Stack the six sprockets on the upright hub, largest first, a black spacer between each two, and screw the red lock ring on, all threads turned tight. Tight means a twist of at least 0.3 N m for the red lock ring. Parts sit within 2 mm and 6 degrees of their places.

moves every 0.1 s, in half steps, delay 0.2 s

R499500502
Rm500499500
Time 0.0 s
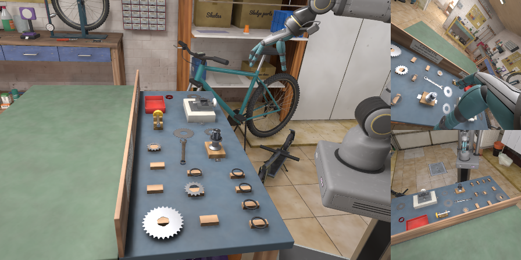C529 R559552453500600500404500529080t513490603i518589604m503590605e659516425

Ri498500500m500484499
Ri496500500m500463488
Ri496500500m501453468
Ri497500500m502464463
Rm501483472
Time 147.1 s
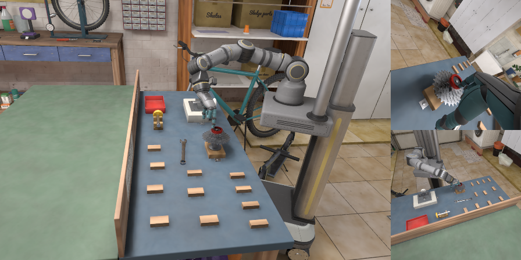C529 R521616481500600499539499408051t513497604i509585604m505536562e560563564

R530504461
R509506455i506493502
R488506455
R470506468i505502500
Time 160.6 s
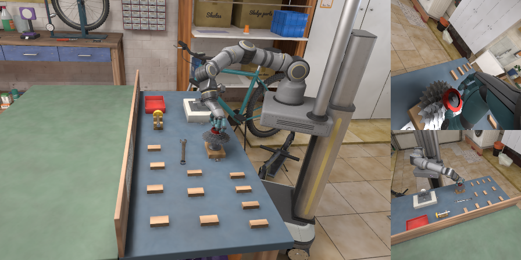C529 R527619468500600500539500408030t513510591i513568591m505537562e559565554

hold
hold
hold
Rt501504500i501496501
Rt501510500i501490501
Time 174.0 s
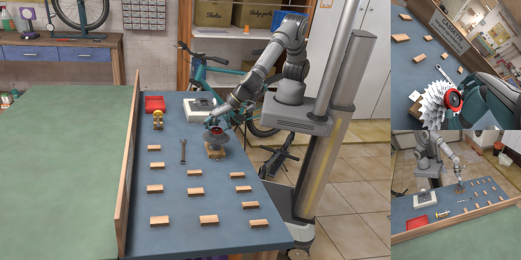C529 R527620467500600500400500495030t513510591i513569592m505536562e597531521

hold
Rt501505500i500497500
Rt501506500i500492500
hold
Ri499500499
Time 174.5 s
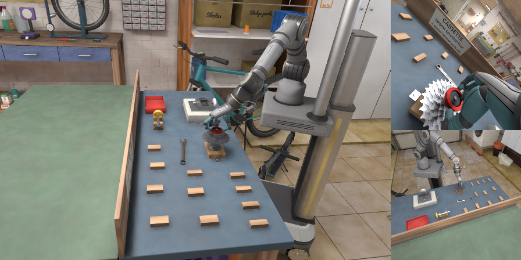C529 R527620467500600500400500495025t513514591i513566592m505536562e597531521

Rt500504499i501493498
Rt501514496i503483493m500500498
Rt502522492i505475488m500500497
Rt502524491i505475487
Rt502525490i505475487m500500497
hold
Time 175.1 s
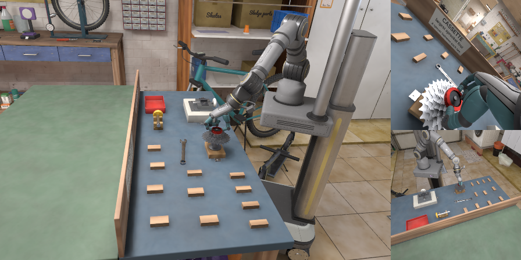C529 R527620468500600500400500495022t514516591i515564592m505537560e597531521

Ri505474487m500500497
hold
hold
Rt502525489m500500498
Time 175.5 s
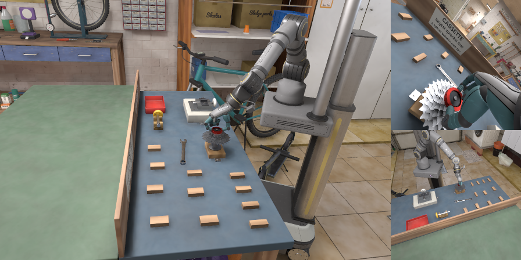C529 R527620468500600500400500495021t514516591i514564592m505537556e597531521

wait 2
R499500502m500501498
R499500504
R498500506499492502500
R499500504499486502500
R499500504500480500500
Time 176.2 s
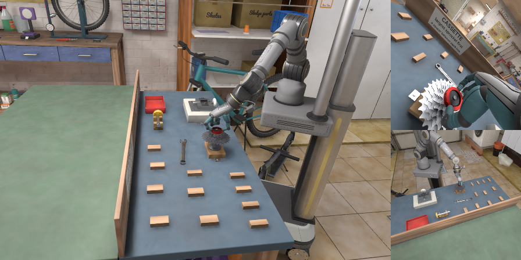C529 R527620468500600500400500495022t515516591i515564592m505538553e597531521

R499500504500480500500
R499500502500478500500
R499500502499478502500
R499500502499478502500
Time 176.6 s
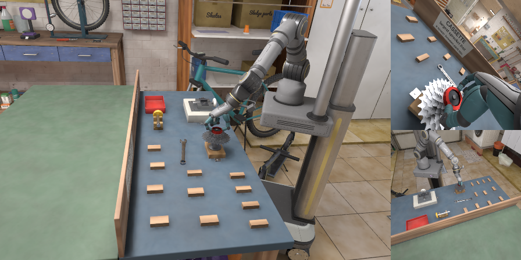C529 R527620468500600500401500486022t518516591i514564592m505538553e597530523

R499500502499478502500
R499500502500478500500
R499500502500478500500
R499500502500478500500
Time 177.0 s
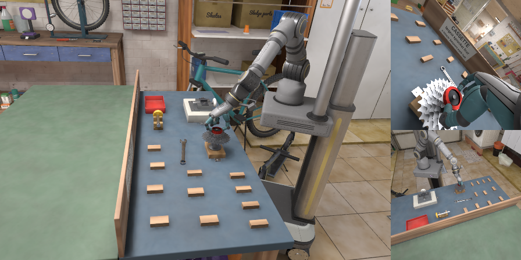C529 R527620468500600500403500476022t518516591i514564592m505538553e596529525

R499500502498478501500
R500500500498478501500
R498500499499478502500t496525489i504474486
R498500499500478500500
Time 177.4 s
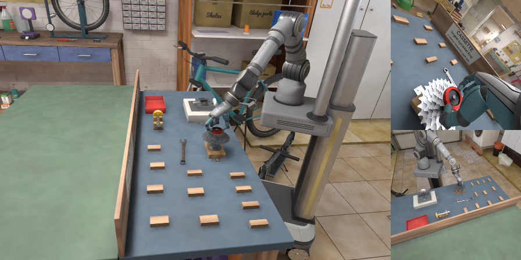C529 R527620468500600499406500466022t518516591i514564592m505538553e595528527

R498500499500478500500
R499500502500478500500
R499500502500478500500
R499500502500478500500
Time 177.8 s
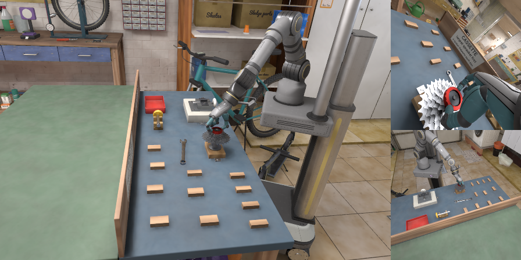C529 R527620468500600500410500456022t515516591i515564592m505538553e593528529

R499500504500478500500
R499500504498478499500
R497500503498478499500
R497500503500480500500
